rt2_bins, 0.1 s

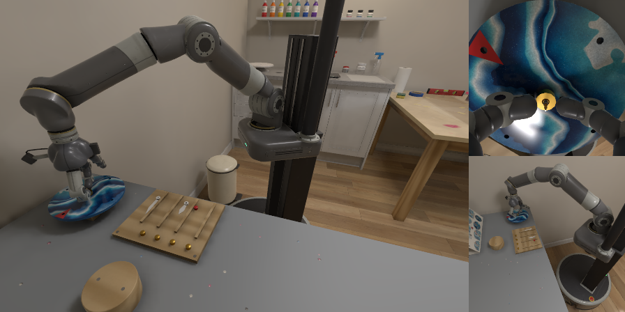R 701 243 60, 0 0 -100, 16 -99 0, 19, tips 0 -23 158, 30 124 157, 0 20 160, -30 125 157. Base. Camera 387 836 486, -20 -84 -50, -98 22 1

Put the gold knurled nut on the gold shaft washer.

0 128 128 128 128 127 171 223 128 128 128 128 128 128 128 128 128 128 128 128 128 128 128
